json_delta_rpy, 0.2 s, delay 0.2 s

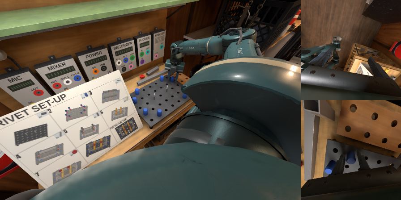R 383 -625 65, -1 0 -100, -94 -34 1, 37. L 272 309 213, 1 -1 -100, 100 -7 1, 110. Base. Head -49 48. Camera 81 -59 552, 44 -50 -74, -75 -66 0

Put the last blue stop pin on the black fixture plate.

{"right": {"position": {"x": -0.6, "y": 0.7, "z": 19.4}}}
